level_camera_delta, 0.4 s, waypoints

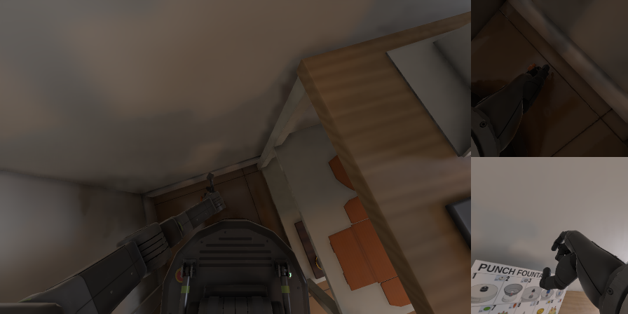R 397 -127 198, 0 87 50, 0 -50 87, 26, tips 16 19 106, 16 76 107, 6 44 74, -10 41 66, -21 39 60. L -60 944 78, 56 80 23, 81 -58 6, 30, tips 55 -104 74, 27 -144 97, 4 -153 102, -18 -142 101, -40 -123 85. Base. Head 0 46. Camera 1007, 0 96 27, 100 0 0

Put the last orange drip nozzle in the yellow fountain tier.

R500500500500500500501t500500500i500500500m500500500r500500500l500500499 L452513470493509515501t501500500i500500500m500500500r500498497 B500500500
